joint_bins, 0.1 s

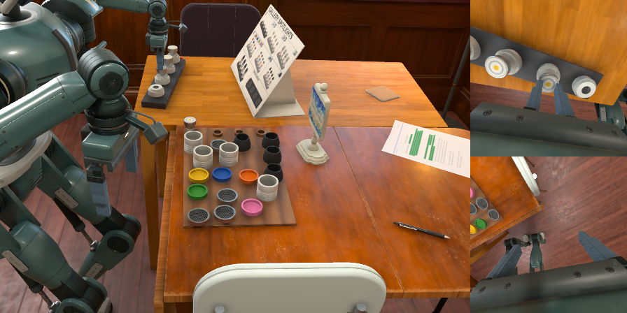R joints 110 67 -83 106 -75 111 -137, 399 -331 319, 1 0 -100, 0 -100 0, 110. L joints 90 128 -100 109 86 -80 -7, 149 601 100, 1 1 -100, 21 -98 -1, 23. Torso joints 338. Base. Camera 693 -911 838, -13 80 -58, 98 20 5

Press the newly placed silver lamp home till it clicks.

128 128 128 128 128 128 128 255 128 128 126 127 128 130 128 54 128 128 128 128
